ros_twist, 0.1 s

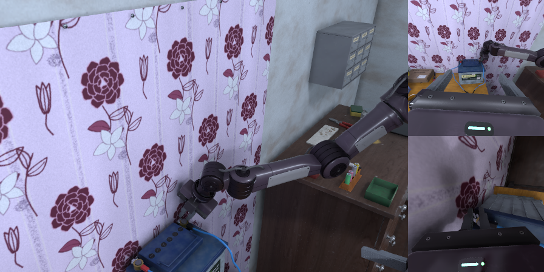R 722 -232 186, 37 -28 -89, -71 53 -46, 13. L 455 220 431, 60 -76 -25, -79 -62 -2, 110. Camera 764 599 917, -10 -87 -47, -99 11 1

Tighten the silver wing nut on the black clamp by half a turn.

right_twist: {linear: {x: 0.000, y: 0.000, z: 0.000}, angular: {x: 0.00, y: 0.00, z: 0.00}}
right_gripper: {position: 0.012}
left_twist: {linear: {x: 0.000, y: 0.000, z: 0.000}, angular: {x: 0.00, y: 0.00, z: 0.00}}
left_gripper: {position: 0.110}
